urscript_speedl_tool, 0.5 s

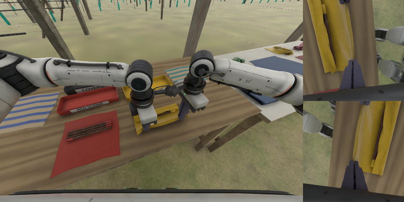R 142 405 261, 0 100 -1, -33 2 94, 2. L -24 404 206, 1 100 -1, 33 -2 -94, 2. Base. Head 0 49. Camera 470, 0 75 66, 100 0 0

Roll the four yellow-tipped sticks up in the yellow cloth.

speedl(in_tool([0.000, 0.069, -0.046, 0.09, -0.01, 0.00]), a=5) # right
rq_move(245) # right
speedl(in_tool([-0.001, -0.069, -0.049, -0.10, -0.01, -0.01]), a=5) # left
rq_move(255) # left
set_base([0.000, 0.000, 0.000])
set_head([0.00, 0.00])
